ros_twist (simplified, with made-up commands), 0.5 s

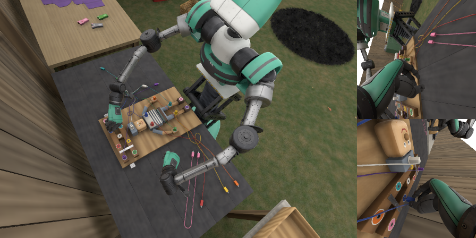R 685 -55 60, 71 2 -70, -1 100 1, 1, tips 22 36 125, 22 59 127, 5 44 116, -9 33 67, -20 34 60. L 519 256 66, 17 -41 -90, 92 39 0, 9, tips 21 -30 124, 21 -63 125, 5 -44 116, -9 -33 67, -20 -34 60. Base. Camera 671 409 928, -34 -33 -88, -83 55 12

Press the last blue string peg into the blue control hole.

right_twist: {linear: {x: -0.003, y: 0.001, z: -0.012}, angular: {x: 0.00, y: 0.00, z: 0.00}}
right_gripper: {position: 0.000}
right_thumb: {thumb_x: 0.000, thumb_y: 0.000, thumb_z: 0.000}
right_index: {index_x: 0.000, index_y: 0.000, index_z: 0.000}
right_middle: {middle_x: 0.000, middle_y: 0.000, middle_z: 0.000}
right_ring: {ring_x: 0.000, ring_y: 0.000, ring_z: 0.000}
right_little: {little_x: 0.000, little_y: 0.000, little_z: 0.000}
left_twist: {linear: {x: 0.000, y: 0.000, z: 0.000}, angular: {x: 0.00, y: 0.00, z: 0.00}}
left_gripper: {position: 0.009}
left_thumb: {thumb_x: 0.000, thumb_y: 0.000, thumb_z: 0.000}
left_index: {index_x: 0.000, index_y: 0.000, index_z: 0.000}
left_middle: {middle_x: 0.000, middle_y: 0.000, middle_z: 0.000}
left_ring: {ring_x: 0.000, ring_y: 0.000, ring_z: 0.000}
left_little: {little_x: 0.000, little_y: 0.000, little_z: 0.000}
cmd_vel: {linear: {x: 0.000, y: 0.000}, angular: {z: 0.000}}
